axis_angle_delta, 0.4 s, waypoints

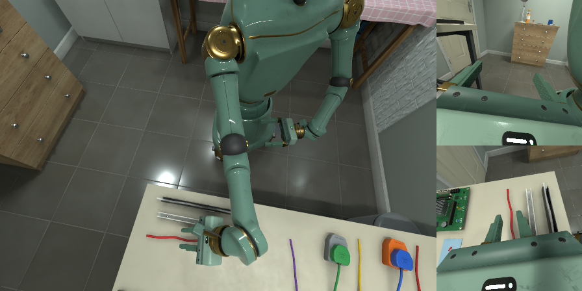R 576 -552 879, -33 -67 -66, -89 45 -1, 31. L 320 -108 744, -38 -92 -7, -91 39 -14, 110. Camera 606 -473 1515, -37 18 -91, 41 91 1

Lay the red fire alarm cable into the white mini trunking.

right position: 0.4 -1.3 -0.3; rotation: 0.76 -0.03 -0.65 3.8
left position: 0.0 0.0 0.0
